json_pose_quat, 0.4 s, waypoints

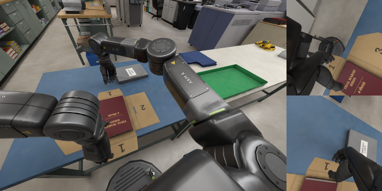R 625 -89 83, -47 22 -85, 77 -37 -52, 35, tips 15 23 124, 21 73 125, 4 73 125, -12 74 122, -28 75 109. L 289 8 110, 47 -34 -81, 66 -48 58, 86, tips 15 3 124, 21 -96 125, 4 -99 125, -12 -98 122, -28 -98 105. Base. Camera 128 -41 491, 55 -36 -76, -49 -87 6
{"right": {"position": [0.625, -0.089, 0.083], "rotation": [0.228, -0.816, -0.511, 0.147], "gripper": 0.035, "thumb": [0.015, 0.023, 0.124], "index": [0.021, 0.073, 0.125], "middle": [0.004, 0.073, 0.125], "ring": [-0.012, 0.074, 0.122], "little": [-0.028, 0.075, 0.109]}, "left": {"position": [0.289, 0.008, 0.110], "rotation": [0.272, 0.848, 0.432, 0.140], "gripper": 0.086, "thumb": [0.015, 0.003, 0.124], "index": [0.021, -0.096, 0.125], "middle": [0.004, -0.099, 0.125], "ring": [-0.012, -0.098, 0.122], "little": [-0.028, -0.098, 0.105]}, "base": [0.000, 0.000, 0.000]}

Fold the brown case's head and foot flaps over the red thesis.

{"right": {"position": [0.626, -0.082, 0.051], "rotation": [0.196, -0.773, -0.585, 0.147], "gripper": 0.030, "thumb": [0.015, 0.025, 0.124], "index": [0.021, 0.071, 0.125], "middle": [0.004, 0.071, 0.125], "ring": [-0.012, 0.070, 0.122], "little": [-0.028, 0.073, 0.109]}, "left": {"position": [0.237, -0.028, 0.074], "rotation": [0.246, 0.816, 0.502, 0.149], "gripper": 0.068, "thumb": [0.015, -0.006, 0.124], "index": [0.021, -0.087, 0.125], "middle": [0.004, -0.088, 0.125], "ring": [-0.012, -0.089, 0.122], "little": [-0.028, -0.095, 0.107]}, "base": [0.000, -0.001, 0.001]}
